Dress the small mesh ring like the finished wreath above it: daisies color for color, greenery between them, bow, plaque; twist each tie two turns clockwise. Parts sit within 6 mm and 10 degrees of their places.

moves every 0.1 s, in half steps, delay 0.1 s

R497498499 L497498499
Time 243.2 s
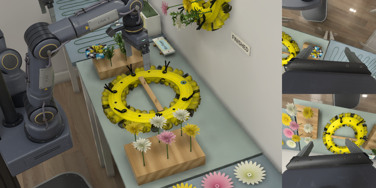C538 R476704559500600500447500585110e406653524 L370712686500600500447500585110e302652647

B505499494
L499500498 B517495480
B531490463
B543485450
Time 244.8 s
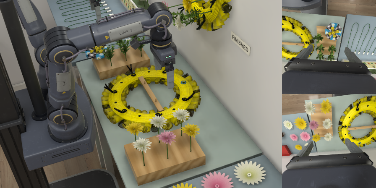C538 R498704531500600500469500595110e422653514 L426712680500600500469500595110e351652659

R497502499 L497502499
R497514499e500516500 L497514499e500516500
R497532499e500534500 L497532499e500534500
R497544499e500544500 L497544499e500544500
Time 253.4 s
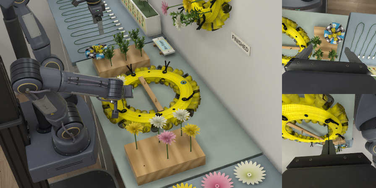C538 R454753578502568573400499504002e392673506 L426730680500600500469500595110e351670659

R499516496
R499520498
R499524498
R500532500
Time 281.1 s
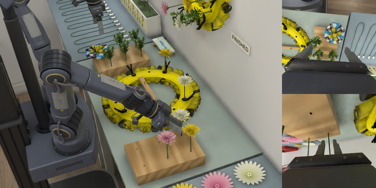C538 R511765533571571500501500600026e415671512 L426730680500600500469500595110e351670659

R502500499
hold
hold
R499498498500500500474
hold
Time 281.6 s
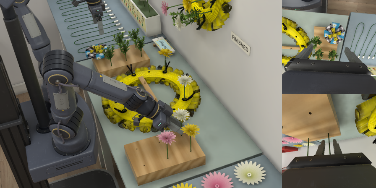C538 R511766533571571499501500600026e417671511 L426730680500600500469500595110e351670659

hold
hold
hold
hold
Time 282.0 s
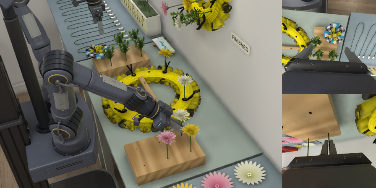C538 R511766532571571499501500600003e417671511 L426730680500600500469500595110e351670659

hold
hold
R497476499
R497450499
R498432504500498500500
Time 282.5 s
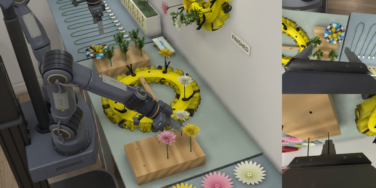C538 R511764532571571499501500600002e415671512 L426730680500600500469500595110e351670659

R495426511500494500500
R488432535500484500500
R478438564502474499500
R472452583502468499500
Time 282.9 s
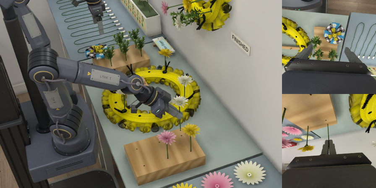C538 R510749536571571503495500600002e404669514 L426730680500600500469500595110e351670659

R467464593500464500500
R466478594500462500500
R467486589502462499500
R469492582502462499500
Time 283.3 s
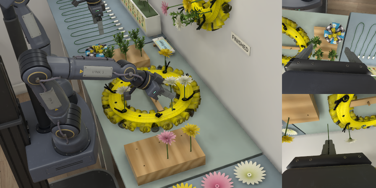C538 R504741555568570522470500595002e398669512 L426730680500600500469500595110e351670659

R468494580502460499500
R469498578503462501500
R466498577501462502500
R466500574500462500500
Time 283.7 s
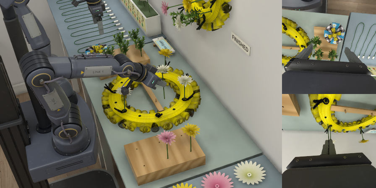C538 R497739573559570541444499583002e401670510 L426730680500600500469500595110e351670659

R467502572502462499500
R467504572502460499500
R465506573502460499500
R464506571502462499500
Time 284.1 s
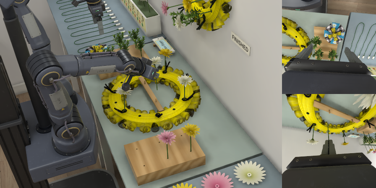C538 R490740589545569556422499563002e407670511 L426730680500600500469500595110e351670659

R464506571502462499500
R462508572502462499500
R462510572502462499500
R459512575502460499500
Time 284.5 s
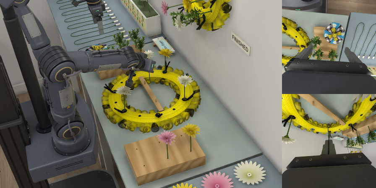C538 R483742605527569567408499539002e416670515 L426730680500600500469500595110e351670659

R459516577502460499500
R457518581500462500500
R453522584500462500500
R450526586502464499500
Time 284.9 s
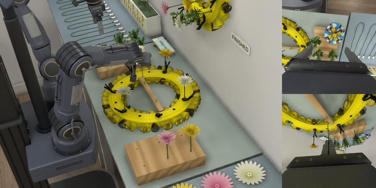C538 R474746623507568573401499510002e429671523 L426730680500600500469500595110e351670659

R454526578502472499500
R463524562502480499500
R476518539502486499500
R488510518
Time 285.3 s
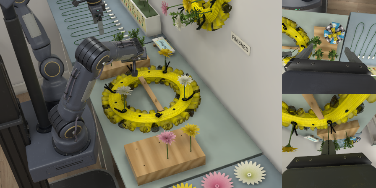C538 R465751640491568573401499488002e442675533 L426730680500600500469500595110e351670659

hold
hold
hold
hold
hold
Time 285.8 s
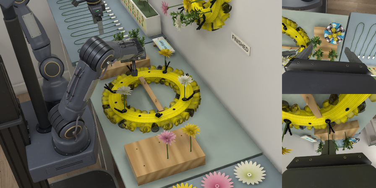C538 R464753642489568573401500485002e444676535 L426730680500600500469500595110e351670659

hold
R498498497
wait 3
R497506499
R497514499
R497520499
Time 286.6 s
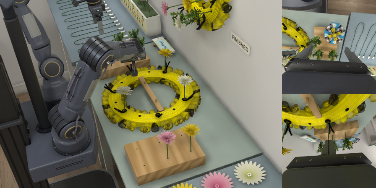C538 R463753642489568573401500485002e444676535 L426730680500600500469500595110e351670659

R499524498
R498530497
R498536497
R499536498
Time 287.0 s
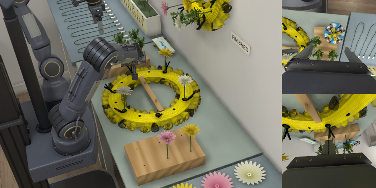C538 R463759642489568573401500485002e447678536 L426730680500600500469500595110e351670659

R499530498
R499518498
hold
hold
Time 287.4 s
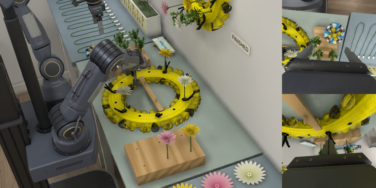C538 R463766642489568573401500485002e452681537 L426730680500600500469500595110e351670659

R499498498
R499498498500500500524
hold
hold
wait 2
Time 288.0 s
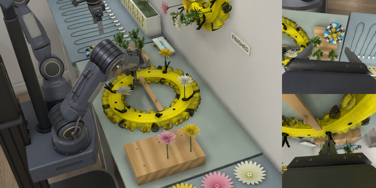C538 R463766642489568573401500485011e452681538 L426730680500600500469500595110e351670659

hold
R499496496
R500484483
R503472469
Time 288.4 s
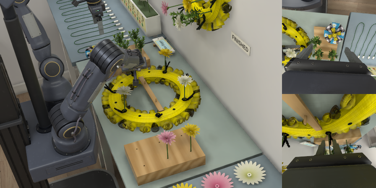C538 R463765642489568573401500485026e451681537 L426730680500600500469500595110e351670659

R505470465
R505474465
R513472452
R523466435
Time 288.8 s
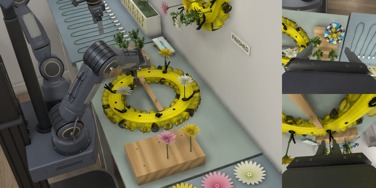C538 R465760635489568573401500485026e446678531 L426730680500600500469500595110e351670659

R531462418
R533462407
R532462402
R534464401
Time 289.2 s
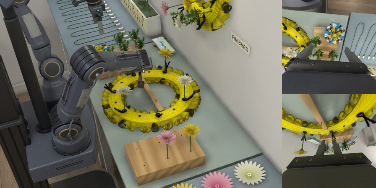C538 R471752618489568573401500486026e436675519 L426730680500600500469500595110e351670659

R533466400
R533468397
R532470395
R530474396
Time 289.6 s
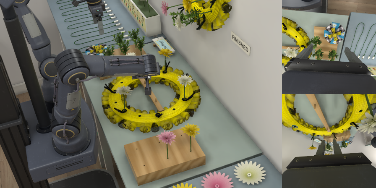C538 R478744596489568573401500486026e425673513 L426730680500600500469500595110e351670659

R529476395497500499500
R530478392
R528480393
R526484394
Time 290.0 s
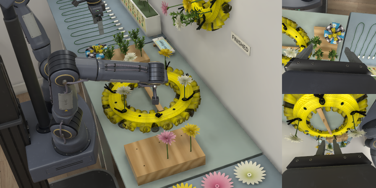C538 R485739573489568572401500486026e420672511 L426730680500600500469500595110e351670659

R525486392497500499500
R524490391
R522492392
R521496390497498499500
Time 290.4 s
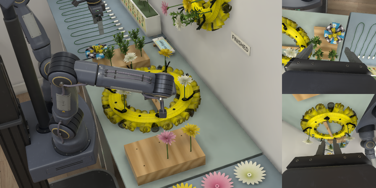C538 R491736549490569571401500486026e422673510 L426730680500600500469500595110e351670659

R519500390
R517502391
R516506389
R514510393
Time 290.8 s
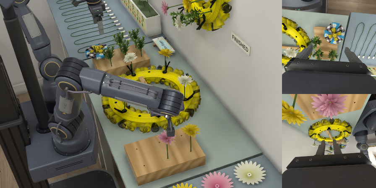C538 R495736525489570571401500485026e429677506 L426730680500600500469500595110e351670659

R510516391497500499500
R506522393
R503526403
R502530411
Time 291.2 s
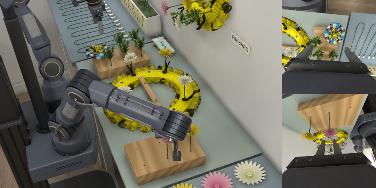C538 R498739501489571570401500485026e437685499 L426730680500600500469500595110e351670659

R497526436
R495520462
R496510483
hold
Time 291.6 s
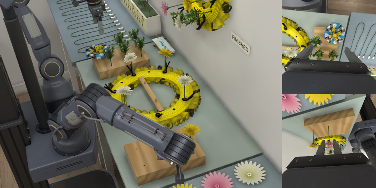C538 R498745486489571570401500485026e442693492 L426730680500600500469500595110e351670659

hold
R498498501
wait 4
R497498502
R495498503
hold
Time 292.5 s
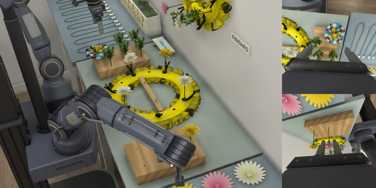C538 R498746486489571570401500485026e443693492 L426730680500600500469500595110e351670659

R497496502
hold
R498498501
R498502504
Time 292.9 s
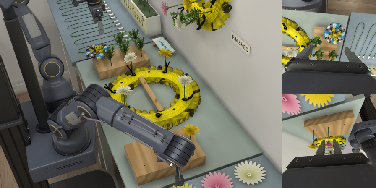C538 R498745486489571570401500485026e442693492 L426730680500600500469500595110e351670659

R495516518
R494530533
R491546550
R489556558
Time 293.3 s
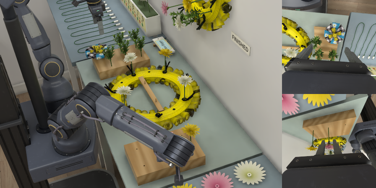C538 R497749490489571570401500485026e441691493 L426730680500600500469500595110e351670659

R488556557
R489550551
R493538539
R493526529
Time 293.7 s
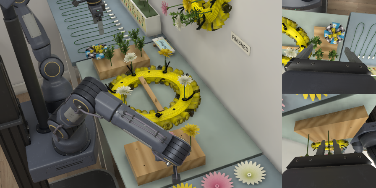C538 R495761502489571570401500485026e440688496 L426730680500600500469500595110e351670659

R495514518
R496506508
hold
hold
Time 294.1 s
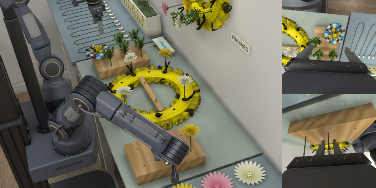C538 R495766506489571570401500485026e439687496 L426730680500600500469500595110e351670659

R498498501500502500475
hold
R498498501500500500500
hold
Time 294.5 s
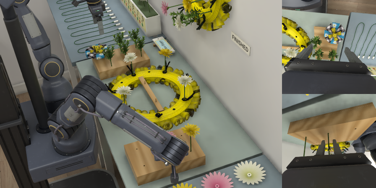C538 R495766506490571570401500486026e439687497 L426730680500600500469500595110e351670659

hold
R497498499
hold
hold
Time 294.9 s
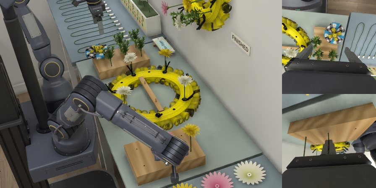C538 R495766506490571570401500485002e439687496 L426730680500600500469500595110e351670659

hold
R498474501
R498452501
R497444502
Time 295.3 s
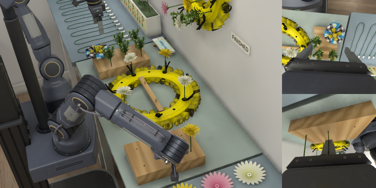C538 R495762506490571570401500485001e439687497 L426730680500600500469500595110e351670659

R497450502
R497464514
R496476529
R491478557500498500500
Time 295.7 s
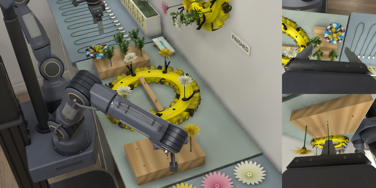C538 R495753508490571570401500485001e436684499 L426730680500600500469500595110e351670659

R487476582500494500500
R482476600502490499500
R476476606502484499500
R473478604500478500500
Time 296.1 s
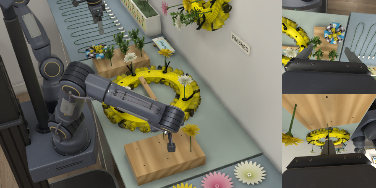C538 R492749527486570570402500480001e431679504 L426730680500600500469500595110e351670659

R469480602500476500500
R466482602503474501500
R461484602503472501500
R457488600502470499500
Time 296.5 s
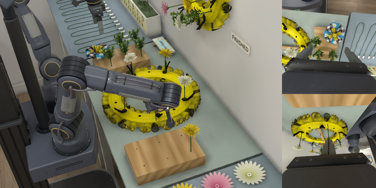C538 R485745549472570566408500461001e428676508 L426730680500600500469500595110e351670659

R455488597502468499500
R452490596503468501500
R450494596503468501500
R446496594502468499500
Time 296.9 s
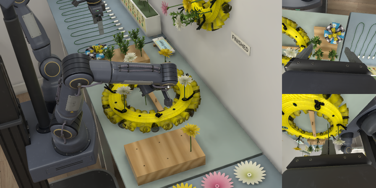C538 R476743571457569558420501440001e431675511 L426730680500600500469500595110e351670659

R441498590502468499500
R435502589503470501500
R433508586503472501500
R429512581502474499500
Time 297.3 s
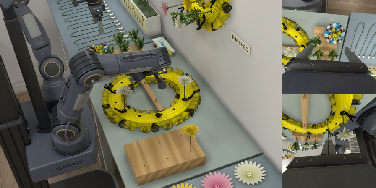C538 R463743591445569547436502423001e437676516 L426730680500600500469500595110e351670659

R426516576502476499500
R426522568503478501500
R431528558503482501500
R446530538502488499500
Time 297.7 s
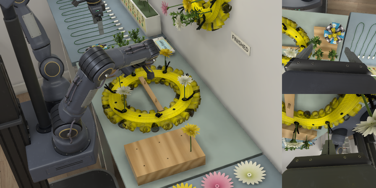C538 R447748607437568537451503413001e444678523 L426730680500600500469500595110e351670659

R466526518502494499500
R485516506
hold
R499498498500500500500
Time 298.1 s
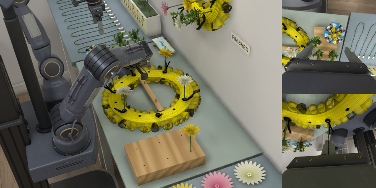C538 R441753612436568535455503411001e448680527 L426730680500600500469500595110e351670659

hold
hold
R499500498
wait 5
R501500497
hold
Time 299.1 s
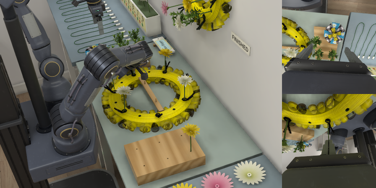C538 R441753612436568535455503411001e448680527 L426730680500600500469500595110e351670659

hold
hold
R497506499
R498516497
R498522497
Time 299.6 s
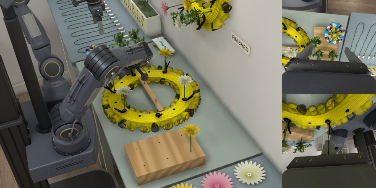C538 R441754611436568535455503411001e448680527 L426730680500600500469500595110e351670659

R499524498e507504510
R499530498
R497536499
R499536498
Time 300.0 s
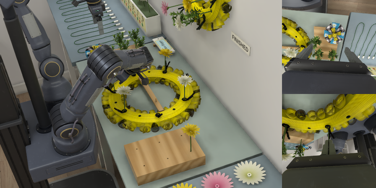C538 R441760611436568535455503411001e450681528 L426730680500600500469500595110e351671659

R499532498
R499518498
R499506498
hold
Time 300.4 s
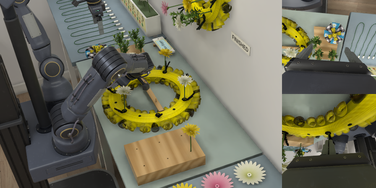C538 R441766611436568535455503411001e454683530 L426730680500600500469500595110e351671659

hold
R499498498500500500525
hold
hold
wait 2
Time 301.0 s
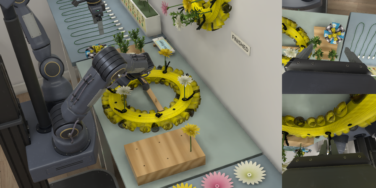C538 R441766611436568535455503411018e454683530 L426730680500600500469500595110e351671659

hold
R501496497
R513482491
R529466482
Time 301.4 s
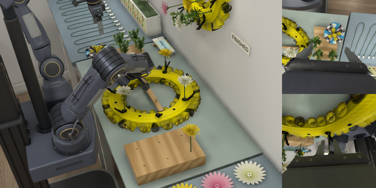C538 R442765611436568535455503411026e454683530 L426730680500600500469500595110e351671659

R547448470
R561434458
R567432449500506500500
R565436440500514500500
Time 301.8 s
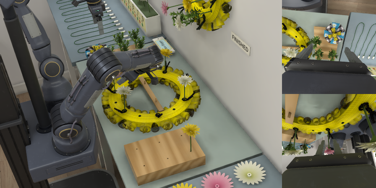C538 R453753604436568535454503411026e450681525 L426730680500600500469500595110e351671659

R561444433498518501500
R560450425498522501500
R558458418498524501500
R553464415500526500500
